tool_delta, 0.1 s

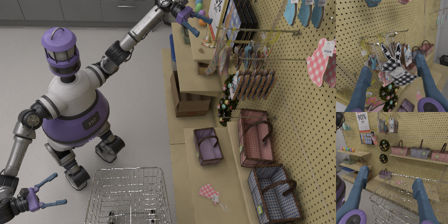R -351 1139 409, 87 8 49, 46 23 -86, 100. L 221 787 1037, 82 13 -56, -57 0 -82, 100. Camera 2306, 6 81 58, 100 -8 0

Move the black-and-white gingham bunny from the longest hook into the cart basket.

R500500500 L500500519500500500500
